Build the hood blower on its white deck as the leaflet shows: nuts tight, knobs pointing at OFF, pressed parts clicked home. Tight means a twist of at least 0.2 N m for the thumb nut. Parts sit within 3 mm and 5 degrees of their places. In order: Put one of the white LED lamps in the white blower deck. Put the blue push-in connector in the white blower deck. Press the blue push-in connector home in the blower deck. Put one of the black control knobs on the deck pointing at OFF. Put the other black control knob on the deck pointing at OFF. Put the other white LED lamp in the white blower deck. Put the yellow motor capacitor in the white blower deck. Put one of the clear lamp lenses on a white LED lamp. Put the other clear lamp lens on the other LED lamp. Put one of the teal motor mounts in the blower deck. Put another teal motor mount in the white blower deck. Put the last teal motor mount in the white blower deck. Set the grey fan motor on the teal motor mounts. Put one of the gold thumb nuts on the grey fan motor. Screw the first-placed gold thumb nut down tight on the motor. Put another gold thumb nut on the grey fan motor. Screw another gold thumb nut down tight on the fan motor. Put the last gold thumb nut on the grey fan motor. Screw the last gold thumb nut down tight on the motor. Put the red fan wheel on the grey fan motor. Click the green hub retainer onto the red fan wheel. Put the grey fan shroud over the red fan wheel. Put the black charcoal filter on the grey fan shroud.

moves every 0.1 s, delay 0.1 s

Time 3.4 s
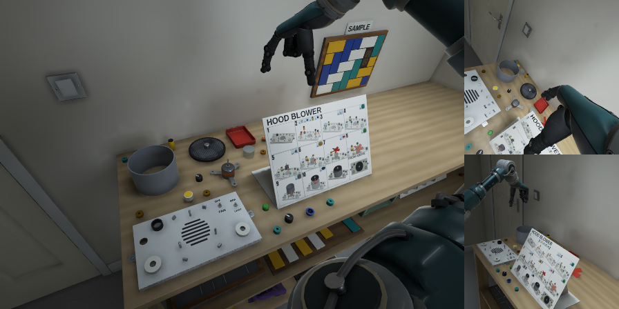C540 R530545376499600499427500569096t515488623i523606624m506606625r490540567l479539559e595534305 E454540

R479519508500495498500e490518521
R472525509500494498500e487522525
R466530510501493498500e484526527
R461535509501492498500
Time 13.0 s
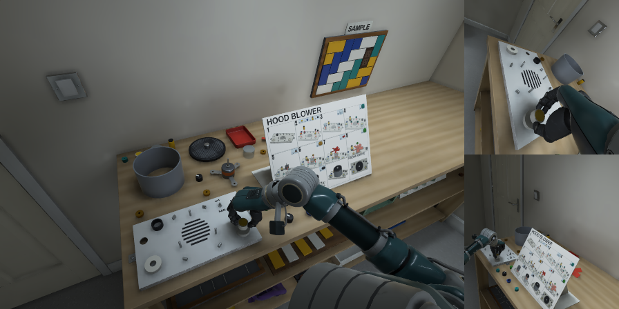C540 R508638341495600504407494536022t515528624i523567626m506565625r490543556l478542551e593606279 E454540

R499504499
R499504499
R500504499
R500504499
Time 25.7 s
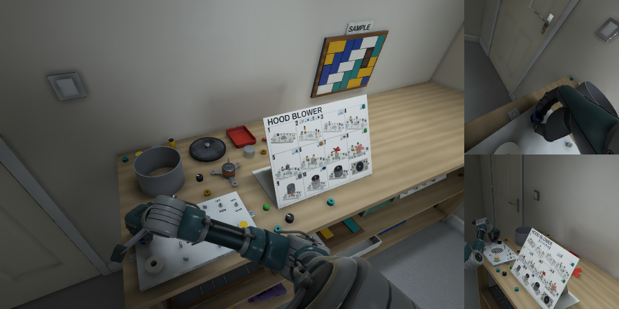C540 R438644332489599503420489559018t515530624i524564625m506562625r490542556l478542551e541625308 E454540

R500504499
R500499499
hold
Rt502506498i499494498r500501500
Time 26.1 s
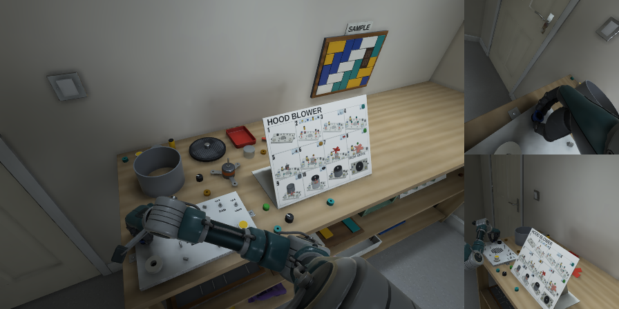C540 R438645332490599503420490559018t515530624i524564625m507562625r490542556l478542551e541626308 E454540

R500500498
hold
hold
Rt501506499i499496499
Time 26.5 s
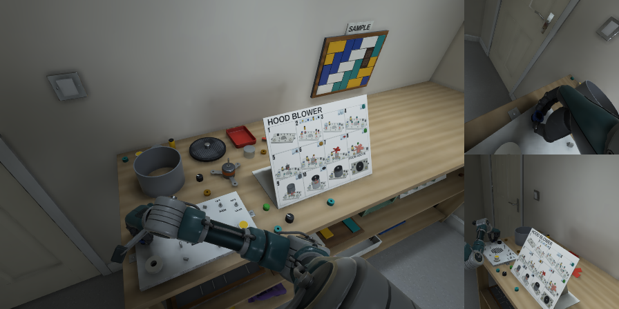C540 R438645332490599503420490559018t516529624i524563625m506562625r490543556l478542551e541626308 E454540

Rt500502500i500499500m500499500
Rt500499500i500501500m500501500
Rt500499500i500501500m500502500
Rt500498500i500502500m500502500
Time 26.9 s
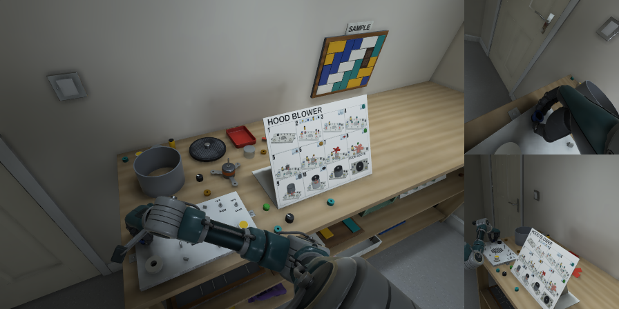C540 R438645332490599503420490559020t516529624i524565625m507563625r490543556l478542551e541626308 E454540

Rt500497500i500502500m500503500
Rt500496500i500503500m500503500
hold
Rt500497500
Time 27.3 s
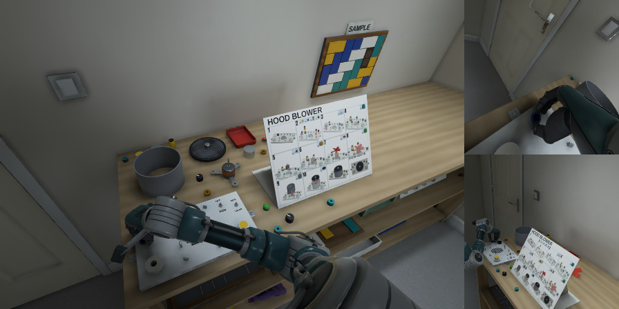C540 R438645332490599503420490559025t516526624i524568625m507566625r490543556l478542551e541626308 E454540

hold
Rt500498500
Rt500498500
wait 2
R500496497500500496500
R500493496500500493500t500500501i499497500m500498500r500497510l501497509
R500493497500500495500t499506501i499492500m500492500
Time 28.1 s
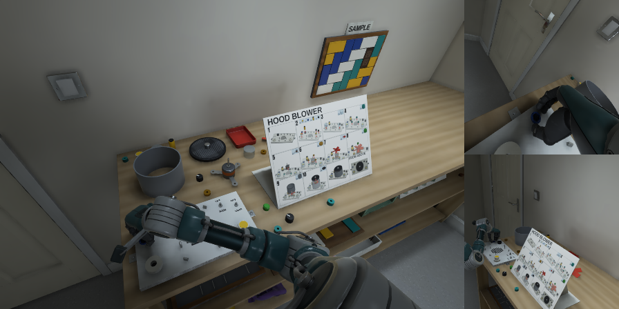C540 R438644332492600503420492559029t516524624i524568625m507566625r490543556l478542551e540625309 E454540

R500497498t500511500i500488500m500490500
Rt500512500i500495500m500495500
Rt500504500i500495500m500497500
Rt500503500
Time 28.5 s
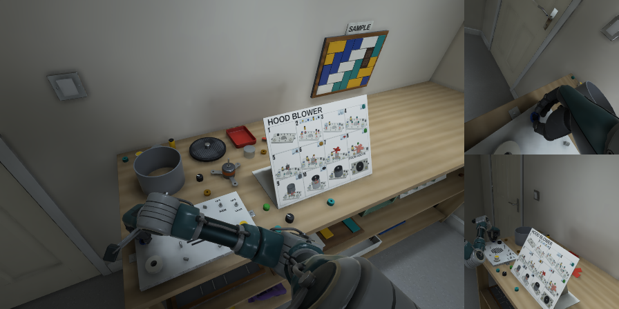C540 R438643331496600503420495559010t515533624i524559625m507558625r490540566l479539560e537625310 E454540

hold
Rt501511497i499494498m499494498r500500498l500500498
R500500499t500501500i500499500m499500500r500500501l501500500
R500503499t500508497i499496498m500496498r500500499l500500499
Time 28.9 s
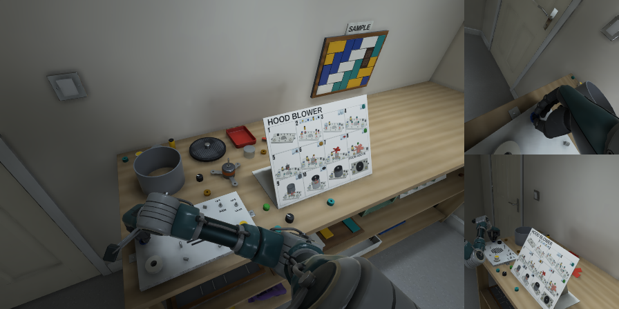C540 R438643331496600503420495559003t516537624i524555625m506556625r490540566l479539559e537625310 E454540

R500505499t499497501i500503501m501502501r500500501l500500501
R500504498
hold
Rt500497501
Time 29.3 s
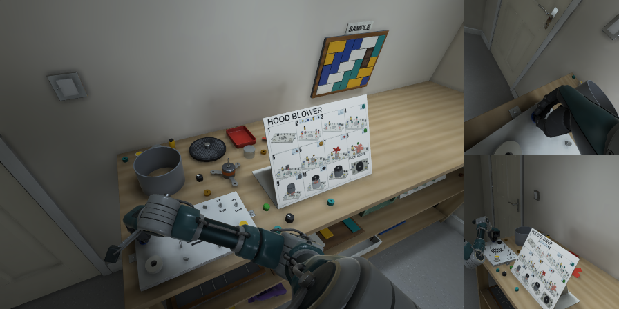C540 R438644331496600503420495559000t515540623i523555625m507555625r490540566l479539559e538625309 E454540

Rt500497501
hold
R500502499t500497502
R500505499t500496502
R501507499
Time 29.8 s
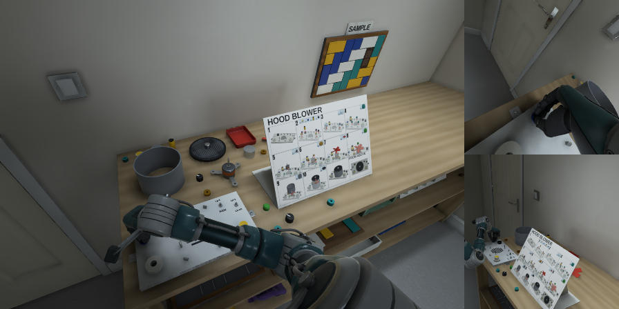C540 R438644331496600503420495559002t515539624i523556625m507556625r490540566l479539560e538625310 E454540

R501509499i501500500
R501512499m499501500
R501513499t500495501i501501500
R500514499
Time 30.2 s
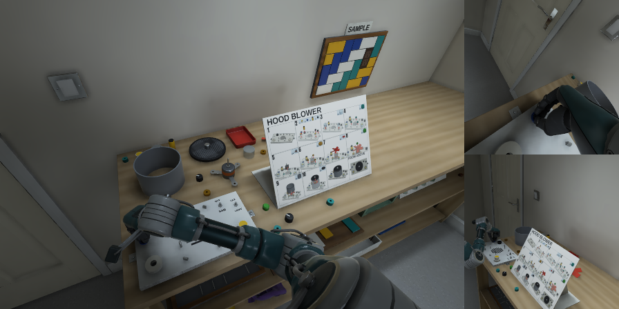C540 R437645332495600504420494559002t515539624i524556625m507556625r490540566l479539560e537625310 E454540

Rt500494501
R500513499t500493502
Ri499500500
R500512499t500492502
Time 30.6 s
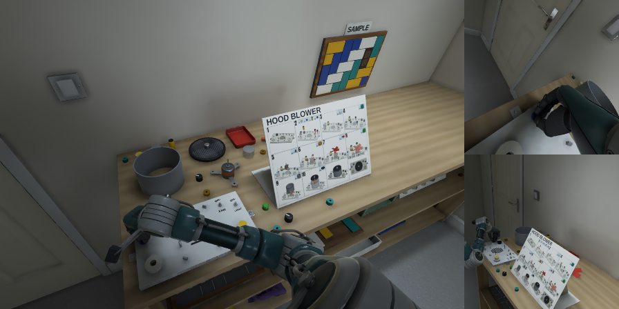C540 R437645332495600503420494559002t515540623i524557625m506557625r490540566l479539560e537625310 E454540

R500506499
R500501498500500500500
R500500498501500501500t500491503
R501500498t501491503
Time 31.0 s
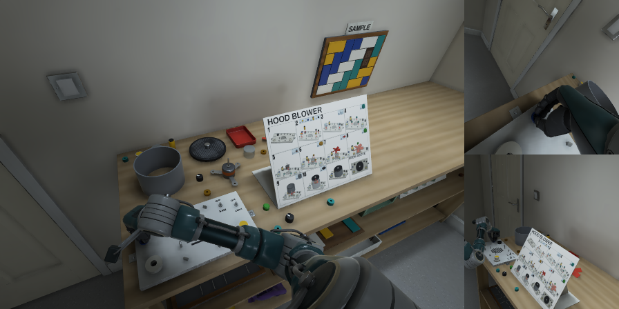C540 R438644331495600503420494559004t515538624i523557625m506557625r490540566l479539560e538625309 E454540

hold
Rt501496501
R501498499t500501499
R507488500500499500500t500502499
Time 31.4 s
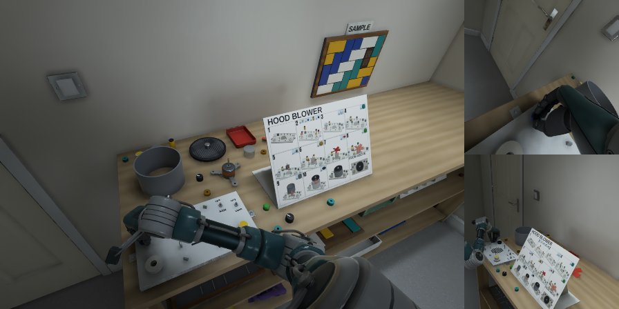C540 R438644331495600504420494559010t516532626i523557625m506557625r490540566l479539560e538625309 E454540

R516477502500498500500i500502500m501502500
R530476504500498500500t500496499i500507500m501508500
R543482506500497500500t499490499i500513500m500513500
R549488508500496500500t499489499i500512500m500512500
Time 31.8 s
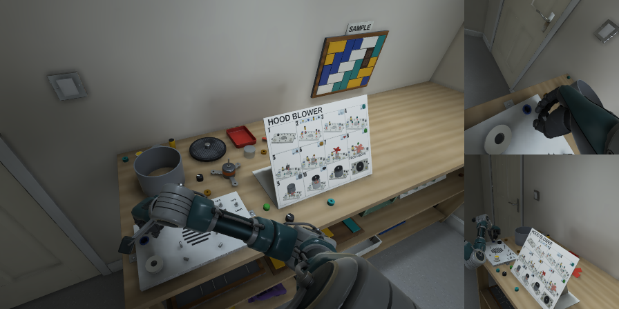C540 R448637333495600503418494557014t515532625i523561625m507562625r490540566l479539560e544622312 E454540

R550491508500496499500
R549494508500496499500
R549496508500496499500
R549497508500495499500
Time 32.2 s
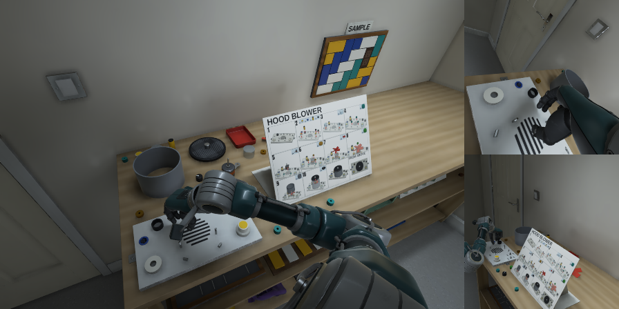C540 R469633337495600503415494553033t514522624i523571625m506571625r490540566l479539560e567611312 E454540

R549497508500495499500
R550499508500495499500e541477469
R550500509500496499500
R550501509500496499500
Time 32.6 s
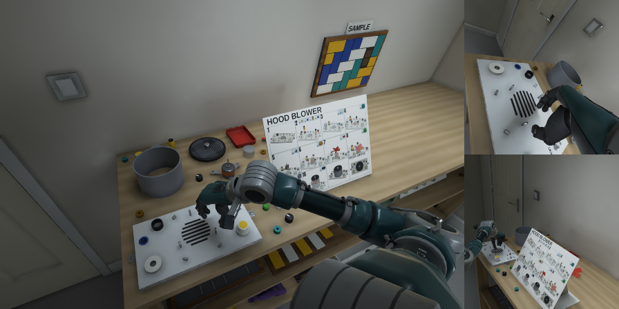C540 R490632342495600503412494546034t514522624i523571625m506571625r490540566l479539560e588596304 E454540

R551501509500496499500
R551502509500496499500
R550503509500496499500
R549504510500496499500
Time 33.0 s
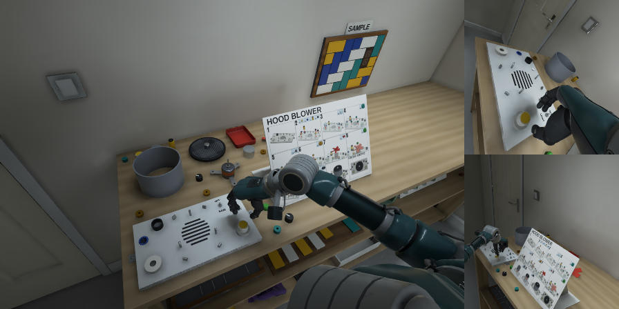C540 R511633346495600502409494541034t514522624i523571625m506571625r490540566l479539560e598595287 E454540

R549505510500496499500e500511475
R547506509500496499500e496514480
R542507508499496499500
R535507506
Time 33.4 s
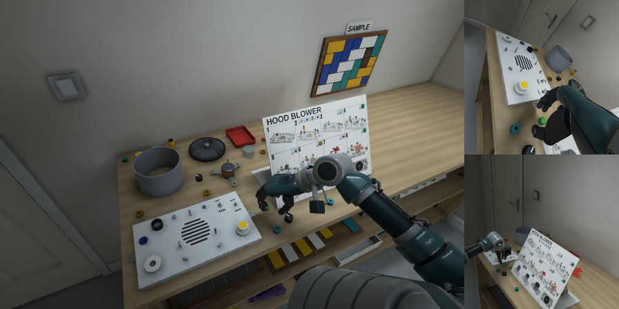C540 R532635351495600502407495536034t514522624i523571625m506571625r490540566l479539560e599599275 E454540

R529505505500498499500
R521504504
R514503503500499499500
R507501501
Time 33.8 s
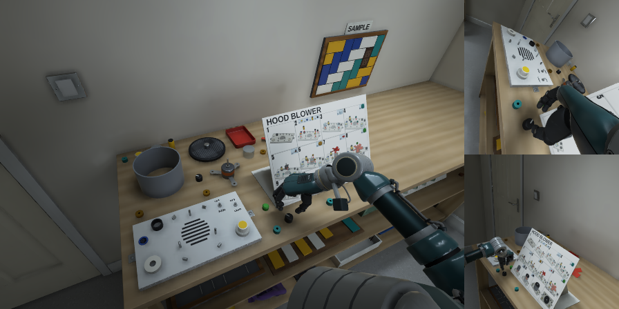C540 R544637353496600502406495534034t514522624i523571625m506571625r490540566l479539560e599599272 E454540

hold
hold
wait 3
R498500500
hold
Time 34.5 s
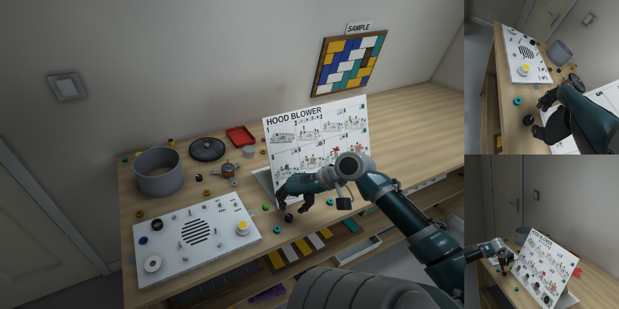C540 R545637353496600502406496533034t514522624i523571625m506571625r490540566l479539560e600599272 E454540

R498500500
hold
hold
R499510499
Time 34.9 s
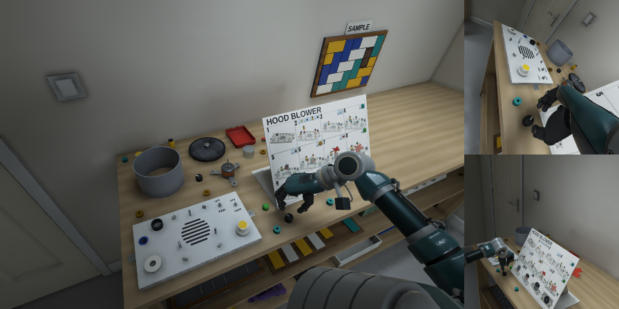C540 R545637353496600502406496533034t514522624i523571625m506571625r490540566l479539560e600599273 E454540

R499519498
R500521499
R500517499
R499513499
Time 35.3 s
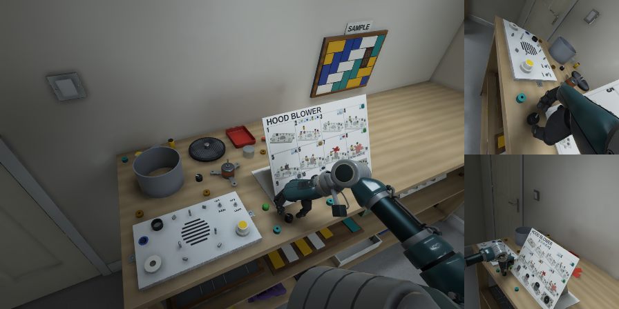C540 R545645353496600501406496533034t514522624i523571625m506571625r490540566l479539560e599601272 E454540

R499509499
R499504500
hold
hold
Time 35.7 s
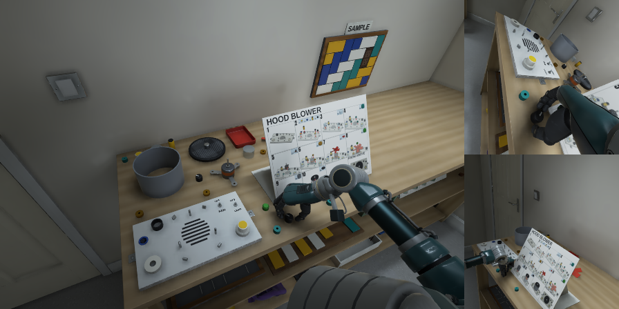C540 R545648353496600501406496533034t514522624i523571625m506571625r490540566l479539560e598602271 E454540

Rt501503500i500497500m500498500
Rt501509500i500492500m500492500
Rt500512500i500489500m500489500
Rt500504500i500499500m500499500
Rt501508498i499497499m500499499r500501498l500500498
Rt502515495i499494497m499497497r500500497l501500497
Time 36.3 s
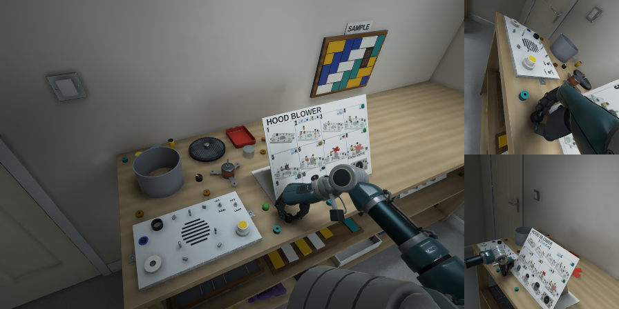C540 R545648353496600502406496533021t515529625i524565626m507564625r490540566l479539560e598602271 E454540

Ri499491497m499494497r500500497
Rt502514496i499488497m500493498r500500497l501501497
Rr500500497
Rt502510497i498489497m500496499r500500497l500500498
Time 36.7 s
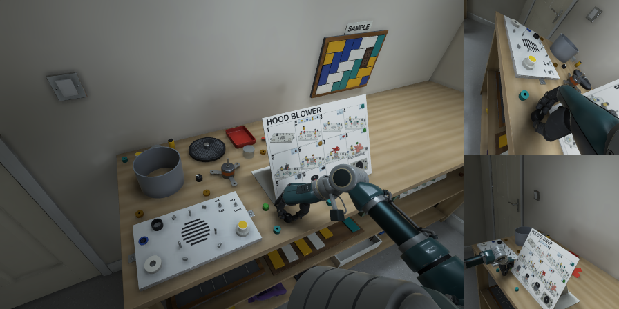C540 R545648353496600502406496533018t515532623i524566625m506563624r490540563l479539556e598602271 E454540

Rt501509498i498491498m500498500r500500497l500500498
R499498499l500500498
R495484500500502500500i499492498r500501497l500501498
R489470501500505500500t502510497m500498499l500501498
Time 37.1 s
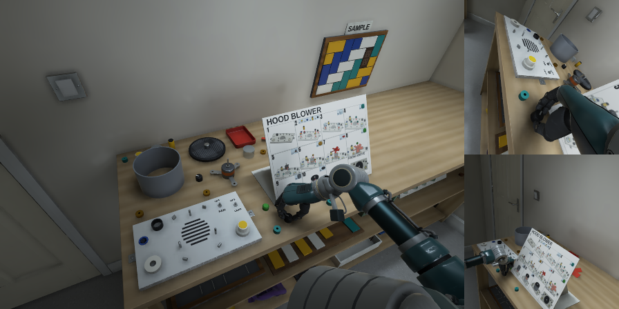C540 R545648353496600501406496533018t515531624i523565626m506563625r490540559l479540554e598602271 E454540

R475466504500509500500
R461471506500513501500r500501499l500501499
R451479508500516501500e497496524
R448487508500517501500
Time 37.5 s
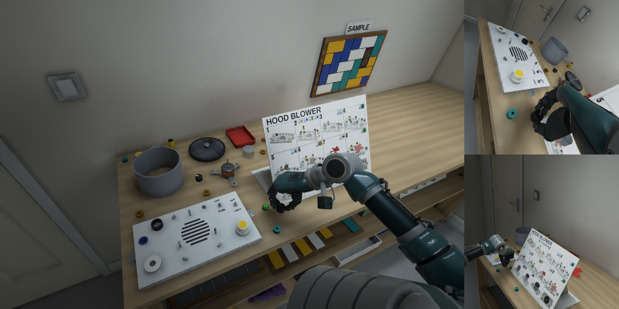C540 R535635355496600502411495545018t515531624i524565626m506563624r490541557l478541552e598600275 E454540

R447494509500517501500t502511497i499491497r499501499
R447498509500517502500t502512497m500497499
R448502509501516502500t502514496i498490497m500496499
R451505508501515501500t502515496i498489497
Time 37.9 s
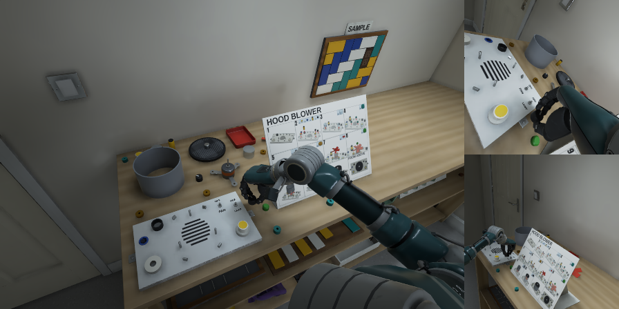C540 R513632359496600502424495565018t515531624i524565626m506563624r490542556l478542551e594599289 E454540

R458507506501512501500t503516495m500495498
R466508505500510501500i498488496
R476507503500507501500
R483505502500504501500
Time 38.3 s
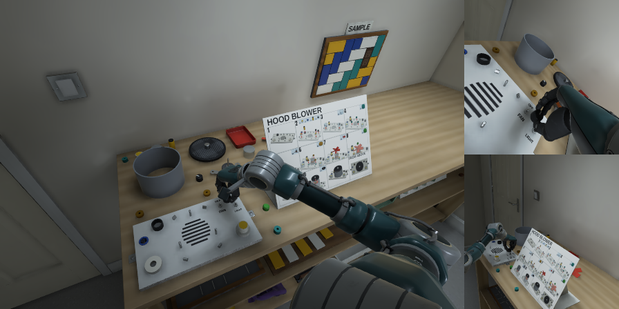C540 R495635362495600504437494578017t515531624i524565626m506562624r490542556l478542551e585602303 E454540

R491503500500502501500t502513496i499489497m500497499
Rt502510497i499490497m500498499
hold
hold
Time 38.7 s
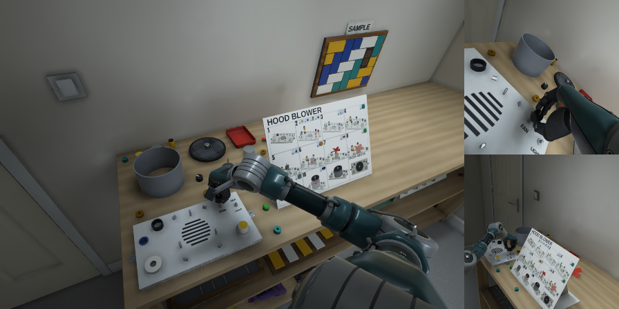C540 R491637363495600504441494580018t515531624i524565626m506562624r490542556l478542551e581604305 E454540

hold
hold
R500499498
R501499497
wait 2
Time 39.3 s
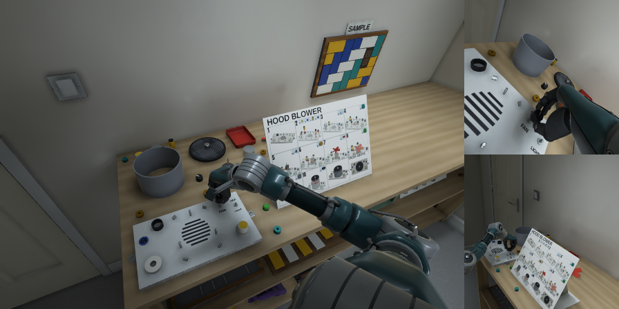C540 R491637362495600504441494580018t515530624i524565625m506562624r490542556l478542551e582604305 E454540

hold
R499500499
R499501499501501500500
R500503499
R500503499501501499500
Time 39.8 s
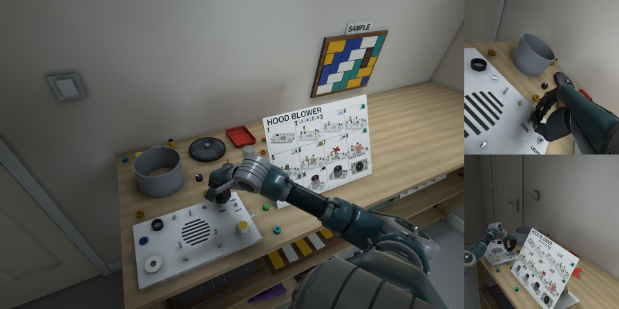C540 R491637362495600504441493580018t515530624i524565625m506562624r490542556l478542551e581604305 E454540

R500504500
R500504500500501500500
R500504499
R500504498
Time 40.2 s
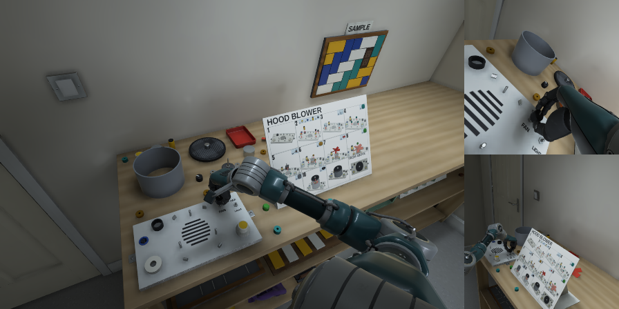C540 R491639363495600505442493581018t515530624i524565625m506562624r490542556l478542551e581605304 E454540

R500505498
R500505499
R500504499
R500504499t502511497m500499500
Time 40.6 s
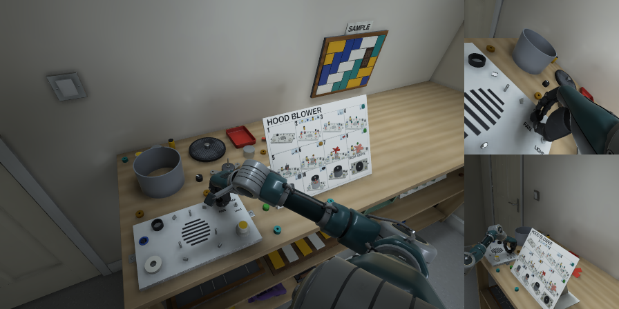C540 R491641363495600505442493581018t515530624i524565625m506562624r490542556l478542551e581606304 E454540

R500504498
R500504498
R500504499
hold
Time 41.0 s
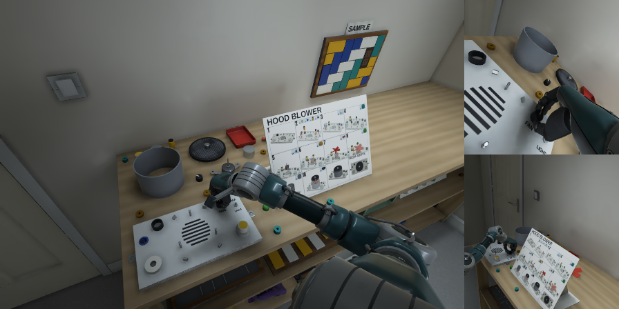C540 R491643362495600505442493581018t515531624i524565625m506563625r490542556l478542551e581607303 E454540

Rt502512497m500498500
Rt502514496i498489497m500497499
Rt503516495m500496499
R500502499t503520494i497486496m500495498r500501500
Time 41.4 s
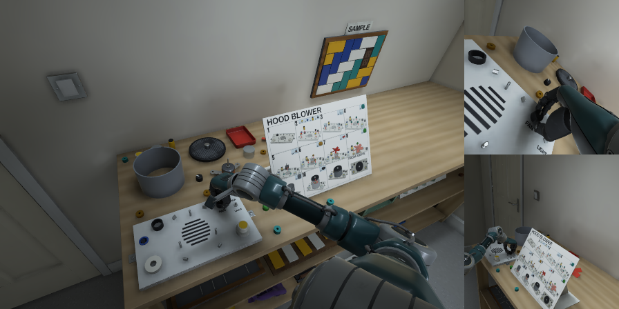C540 R491643363495600505442493581018t515531624i524565625m506562625r490542556l478542551e581607303 E454540

R500504499t504526490i497483494m499492497
R499506498t504526490i497482494
R500507498t504526490m500492497
R500508499
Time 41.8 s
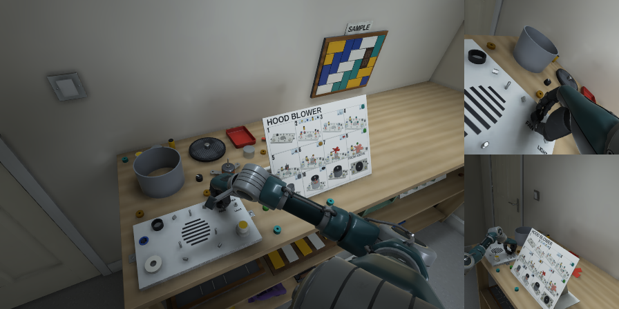C540 R491644363495600505442493581016t515532624i523565625m506561624r490543556l478542551e580608303 E454540

R500509499m500492497
R499511499t503525490
hold
hold
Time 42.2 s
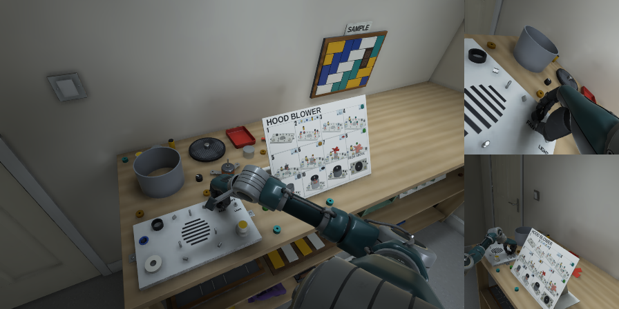C540 R491645363495600506442492581015t515533623i523565625m506561624r490543556l478542551e580608303 E454540

Rt503525490i499485495m500490496
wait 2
R499504499500500499500
R499500498500500500500t502520493i498489497m500493497
R499500498t501507498i499496499m500498499
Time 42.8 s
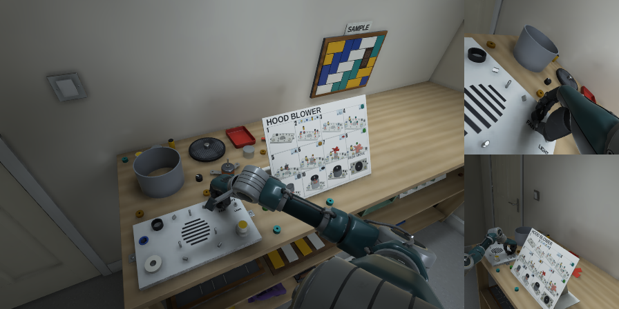C540 R491645363495600506442492581015t515533623i524564625m506560624r490543556l478542551e580608302 E454540

Rt500499500i500501500m500500499
Rt500499500i500501500m500501500
Rt500498500i500501500m500501500
Rt500498500i500502500m500502500
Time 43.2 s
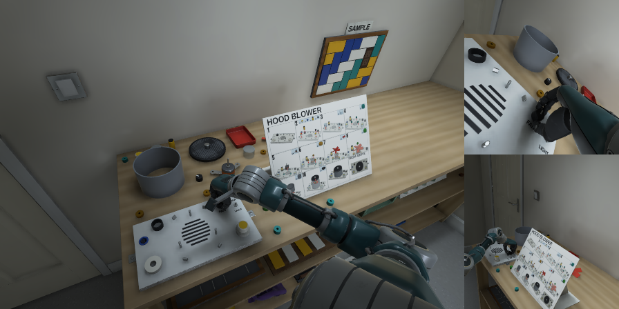C540 R491645362495600506442492581019t515530624i524567626m506562624r490543556l478542551e581608301 E454540

Rt500495500i500505500m500505500r500499501l500499501
Rt500495501i500504500m500507501r500500503l500499504
Ri500501500m500506501r500498506l500499503
Rm500503501r500499503l501499505
Rt500498500r500497504l501499504
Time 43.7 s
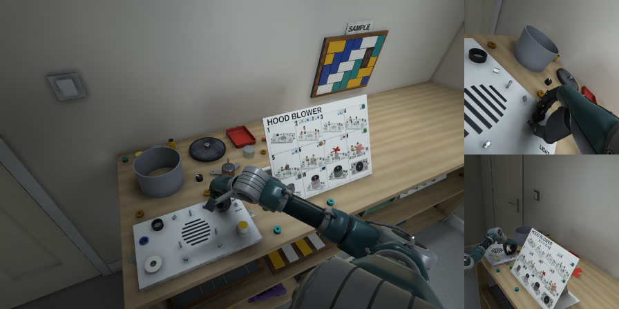C540 R491645362495600506442492581029t515525624i524571626m506569625r490542559l478540554e581608301 E454540

Rr500499505l501499504
hold
Rr500500502
Rr500500501
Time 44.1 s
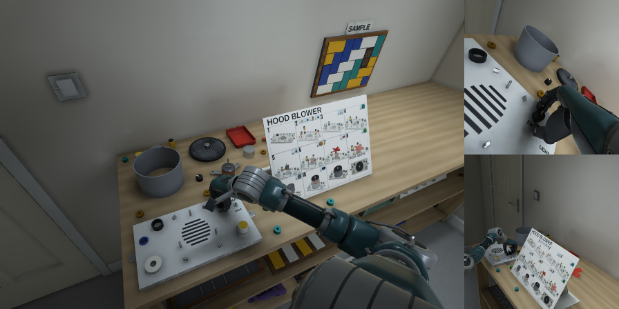C540 R491645362495600506442492581031t515524624i524570626m506570625r490540565l479539559e581608302 E454540

R500497499
R498485501500499500500
R495474505500497500500t500498500i500502500m500501500
R487476519500493499500
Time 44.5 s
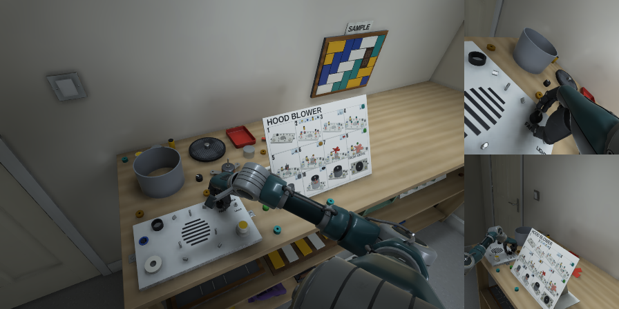C540 R490641363494600506441492581031t515523624i524570626m506570625r490540566l479539559e581607303 E454540

R479487533500490499500t500499500
R474496541499487499500m500501500e473491534
R474500541499486499500e468497530
R475501539500487499500
